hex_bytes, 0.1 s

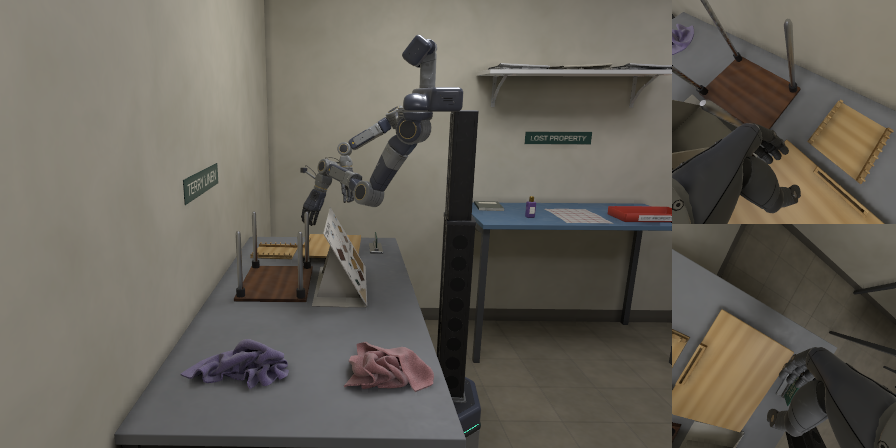R 44 468 2422, -5 61 -79, 22 78 58, 46, tips 15 16 125, 21 77 126, 4 78 126, -12 79 121, -27 80 109. L -114 511 2163, -7 85 52, 47 -43 77, 46, tips 15 -16 124, 21 -78 126, 4 -77 125, -12 -78 122, -28 -80 109. Base. Camera 1508, 0 24 97, 100 0 0

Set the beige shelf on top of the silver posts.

8938F288378E84A7708438008008008008008008008008008008008008008008007528018927C281B750841800800800800800800800800800800800800800800800800800800
